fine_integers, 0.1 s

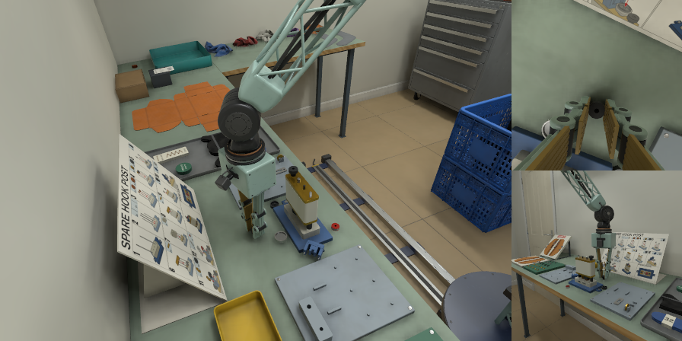R 851 -363 23, 0 0 -100, 26 -96 0, 22. Base. Camera 998 182 647, -23 -76 -61, -93 35 -8
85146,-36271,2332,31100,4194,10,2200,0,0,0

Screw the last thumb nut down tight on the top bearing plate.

84882,-36171,3332,31042,4601,11,0,-2,10,2
